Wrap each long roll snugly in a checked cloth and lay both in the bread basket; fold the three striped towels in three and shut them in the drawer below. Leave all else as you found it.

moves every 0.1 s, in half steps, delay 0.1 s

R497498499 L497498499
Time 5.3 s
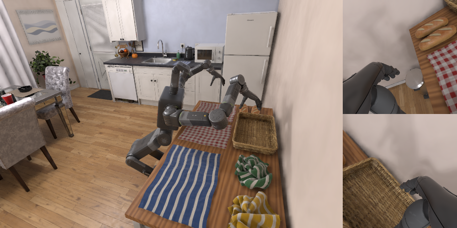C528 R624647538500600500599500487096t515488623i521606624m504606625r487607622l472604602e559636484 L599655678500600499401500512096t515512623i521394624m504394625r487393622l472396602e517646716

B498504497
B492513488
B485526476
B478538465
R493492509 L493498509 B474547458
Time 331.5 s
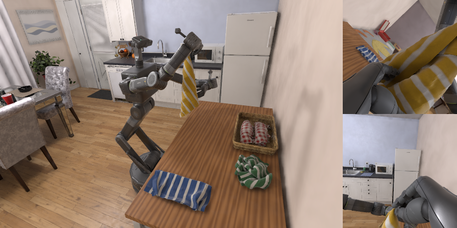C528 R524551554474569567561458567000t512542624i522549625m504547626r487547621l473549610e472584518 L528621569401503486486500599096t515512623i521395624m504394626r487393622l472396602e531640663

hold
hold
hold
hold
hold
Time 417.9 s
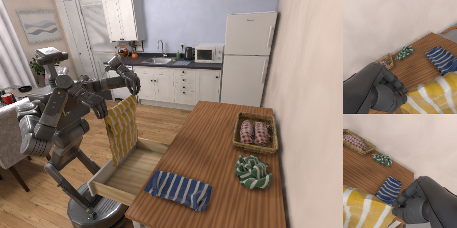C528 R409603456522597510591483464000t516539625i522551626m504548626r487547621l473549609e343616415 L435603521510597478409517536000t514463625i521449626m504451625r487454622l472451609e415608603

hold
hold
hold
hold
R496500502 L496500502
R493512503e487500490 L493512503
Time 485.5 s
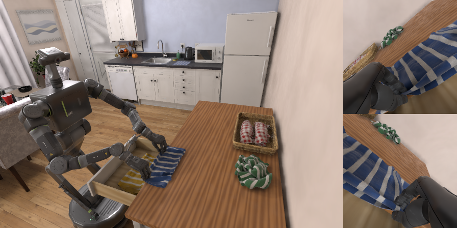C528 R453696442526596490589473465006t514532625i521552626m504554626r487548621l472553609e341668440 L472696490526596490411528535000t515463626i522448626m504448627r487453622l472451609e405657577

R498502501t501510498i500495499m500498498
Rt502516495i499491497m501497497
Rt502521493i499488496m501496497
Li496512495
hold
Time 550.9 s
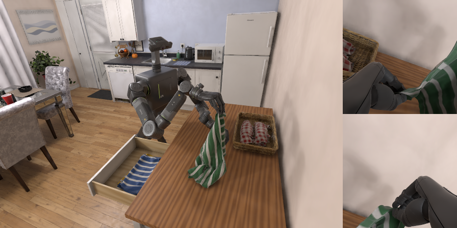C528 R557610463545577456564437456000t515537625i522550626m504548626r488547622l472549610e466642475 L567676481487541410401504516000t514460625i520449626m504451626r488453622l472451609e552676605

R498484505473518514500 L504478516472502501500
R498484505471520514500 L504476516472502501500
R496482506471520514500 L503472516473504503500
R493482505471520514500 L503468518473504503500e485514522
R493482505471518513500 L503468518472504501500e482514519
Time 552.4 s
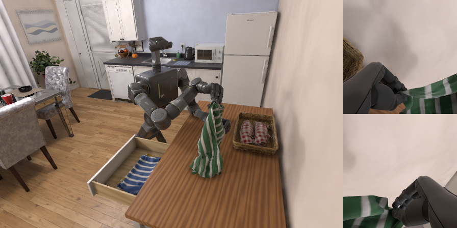C528 R552600463500544410568434468000t515537625i522550626m504548626r488547622l472549610e476628476 L570656490480489403402509519000t515460625i522450626m505451626r488453622l472451609e537685613

hold
hold
R499496503 L499494503
L498488501
L499482503
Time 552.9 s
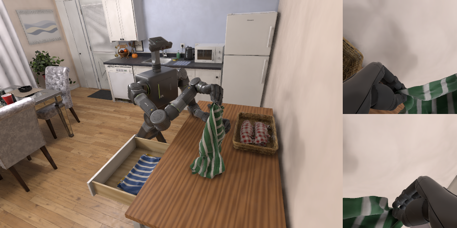C528 R552600463501544410568434468000t515537625i522550626m504548626r488547622l472549610e476628476 L570655490480489403402509519000t515460625i522450626m505451626r488453622l472451609e537685614

L498480501
hold
L498494501
hold
R498498501
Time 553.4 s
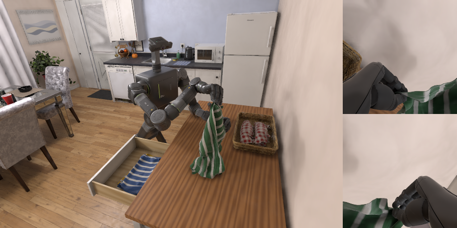C528 R552600464501544410568434468000t515537625i522550626m504548626r488547622l472549610e476627476 L570653490480489403402509519000t515460625i522450626m505451626r488453622l472451609e539684613

hold
hold
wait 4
Le510496502
Le527490508
Le543482510
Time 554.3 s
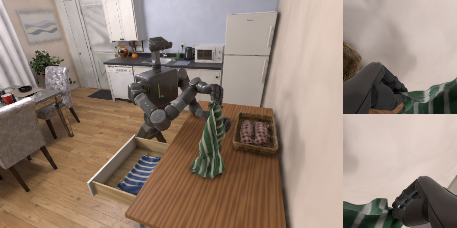C528 R553600463501544410568434468000t515537625i522550626m504548626r488547622l472549610e476627476 L570653490480489403402509519000t515460625i522450626m505451626r488453622l472451609e542683614

Le551476513
Le555470511
Le559466510
Le555466507
hold
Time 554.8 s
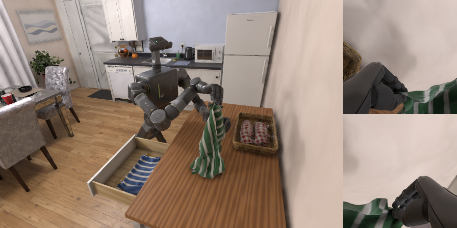C528 R553600464501544410568434468000t515537625i522550626m504548626r488547622l472549610e476627476 L570653490480489403402509519000t515460625i522450626m505451626r488453622l472451609e555676617

hold
hold
hold
R494492502503498497500 L498486505507500495500
R493486503507496495500 L500474511516502491500e539472510
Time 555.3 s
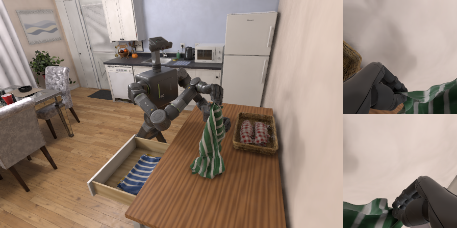C528 R552599464501545411568434468000t515537625i522550626m504548626r488547622l472549610e476627476 L570652490480490402402510519000t515460625i522450626m505451626r488453622l472451609e557675617

R489480505510494493500 L503460516523502488500e556454513
R486478504510494493500 L503456518528502484500e566442513
R484474504512494493500 L502450519532504482500e574424510
R486476504512494493500 L501452517533504481500e573416508
R486474504512492493500 L501450517533504481500e567410504
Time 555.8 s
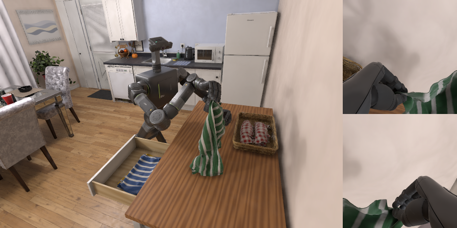C528 R550595464509553416565433465000t515537625i522550626m504548626r488547622l472549610e476626475 L571642494479516404405517524000t515460625i522450626m505451626r488453622l472451609e573659620

R486476504512492493500 L501454517532502482500e559412501
R486476504512494493500 L501456517530502483500
R486480504510494493500 L498460516527502486500
R490482502508496494500 L498466512523502488500
R492486501507496495500 L499474509516502491500
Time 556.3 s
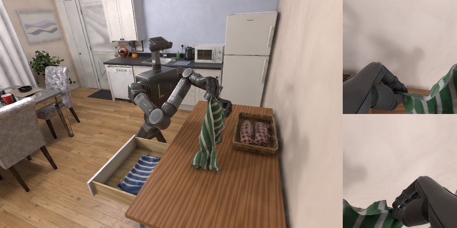C528 R548590465516560421564433462000t515537625i522550626m504548626r488547622l472549610e475625474 L572634498481542411408523531000t515460625i522450626m505451626r488453622l472451609e584641620

L498484505508502494500
R496496502
hold
hold
hold
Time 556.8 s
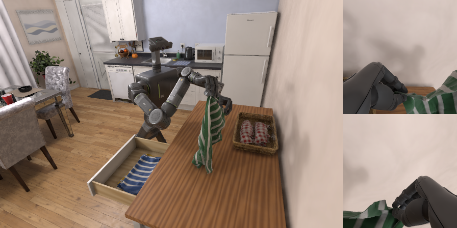C528 R548590465518561423563433462000t515537625i522550626m504548626r488547622l472549610e475625475 L572632499481545413409524532000t515460625i522450626m505451626r488453622l472451609e585638620

hold
L497498499
hold
hold
hold
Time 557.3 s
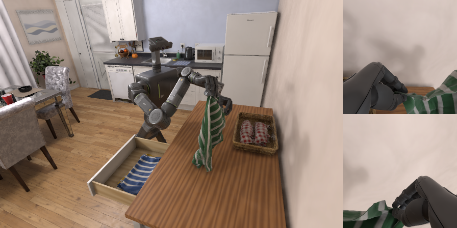C528 R548589465518561423563433462000t515537625i522550626m504548626r488547622l472549610e475625475 L572632499481545413408524532000t515460625i522450626m505451626r488453622l472451609e585638620

R496498502 L496496502
R496496502 L496494502502500499500
R493490503504498498500 L498482505506500493500
R486482504505498496500 L500468511512500486500
R481476506508496492500 L501450517517500478500e519442498
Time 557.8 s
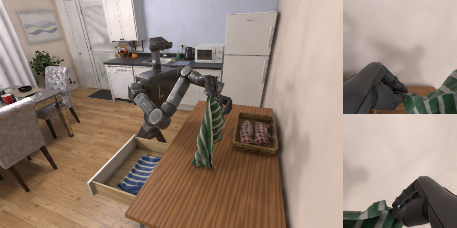C528 R547588466519562424563433461000t515537625i522550626m504548626r488547622l472549610e475625474 L572629500483549415410527533000t515460625i522450626m505451626r488453622l472451609e586635619

R479472507509494490500 L501440523519500472500
R478470509512492488500 L502432525522502469500
R476470510513492490500 L502432525522502471500
R477472512511494491500 L502432525522500471500
R477474512511494489500 L501432528522500471500e507428497
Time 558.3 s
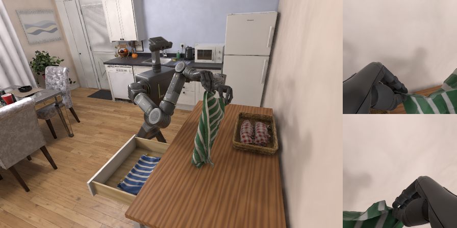C528 R542582468529567431559431458000t515537625i522550626m504548626r488547622l472549610e475623474 L574615506497566425418541540000t514459625i522450626m505451626r488453622l472451609e590619619

R477478512511494489500 L501432528522500471500
R477480512511492489500 L502432530522500471500
R478482514511492489500 L500430530520498470500
R478486514511494491500 L498430531515496470500
R478486516509494492500 L499432533513492469500
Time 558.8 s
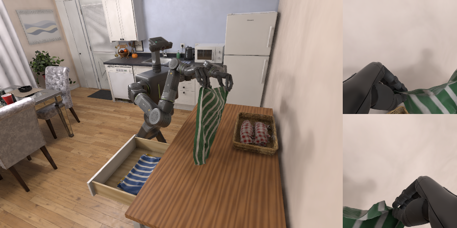C528 R538578471539570440556430455000t515537625i522550626m504548626r488547622l472549610e476623475 L575598514516577438430553547000t514459625i522450626m505451626r488453622l472451609e590603618

R479486518509494492500 L500432535511492469500e493442503
R478486520509494490500 L499430538510490467500
R479488522509494490500 L499430538510490467500
R481492521509494492500 L498436536509492470500
R483492520508494492500 L499442533509492475500
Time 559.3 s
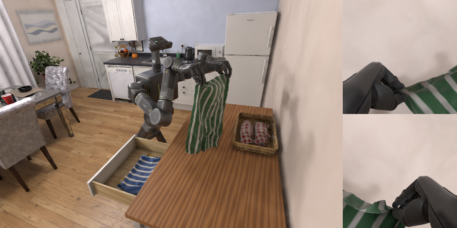C528 R534575476548571448553429453000t515537625i522550626m504548626r488547622l472549610e477623476 L577582523541574447442566548000t514459625i522450626m505451626r488453622l472451609e588590619

R486494517506494493500 L499452529507494480500
R488494514505496496500 L498462520506496484500
L498478512502498490500
L498490505500498496500
R496498502
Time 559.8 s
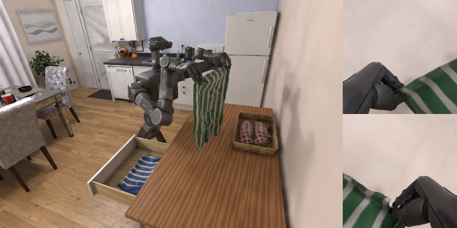C528 R532574479551571452552430451000t515537625i522550626m504548626r488547622l472549610e478623476 L577574527551571451449571549000t514459625i522450626m505451626r488453622l472451609e587585620

hold
R496498502499500498500
hold
hold
hold
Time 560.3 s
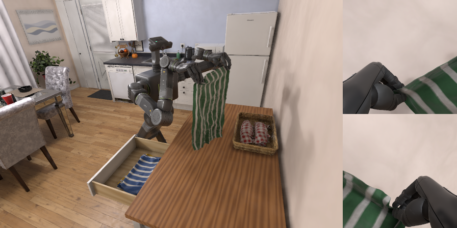C528 R532574479552570452551429452000t515537625i522550626m504548626r488547622l472549610e478624476 L577574527551571451449571549000t514459625i522450626m505451626r488453622l472451609e587585620

hold
hold
hold
hold
hold
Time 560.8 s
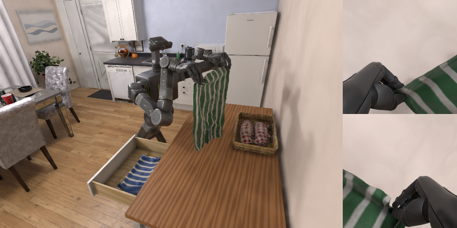C528 R532574479552571452551429452000t515537625i522550626m504548626r488547622l472549610e478624476 L577574527551571451448571549000t514459625i522450626m505451626r488453622l472451609e587585620

hold
hold
hold
hold
hold
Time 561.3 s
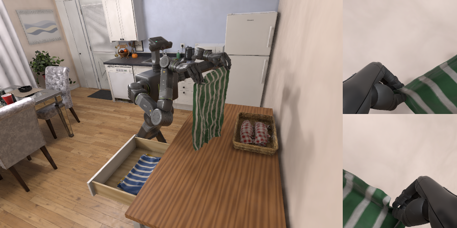C528 R532574479552571452551429452000t515537625i522550626m504548626r488547622l472549610e478624476 L577574527551571451448571549000t514459625i522450626m505451626r488453622l472451609e587585620

hold
hold
hold
hold
hold
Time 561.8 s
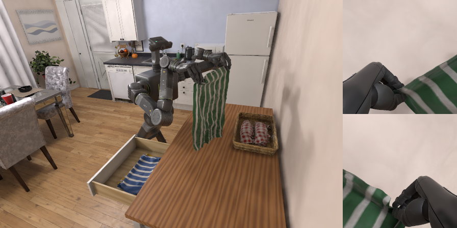C528 R532574479552571452551429452000t515537625i522550626m504548626r488547622l472549610e478624476 L577574527551571451448571549000t514459625i522450626m505451626r488453622l472451609e587585620

hold
hold
hold
hold
hold
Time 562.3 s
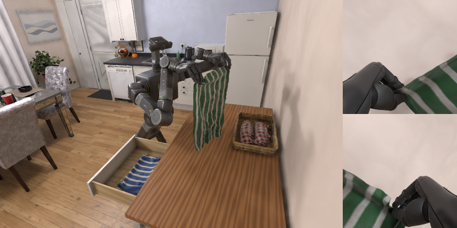C528 R532574479552571452551429452000t515537625i522550626m504548626r488547622l472549610e478624476 L577574527551571451448571549000t514459625i522450626m505451626r488453622l472451609e587585620

hold
hold
hold
hold
hold
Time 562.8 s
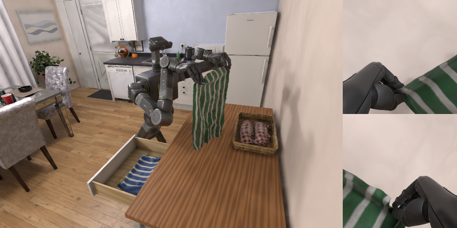C528 R532574479552571452551429452000t515537625i522550626m504548626r488547622l472549610e478624476 L577574527551571451448571549000t514459625i522450626m505451626r488453622l472451609e587585620

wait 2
B498499501
B492498504
B483496508
B474493513
B465490518
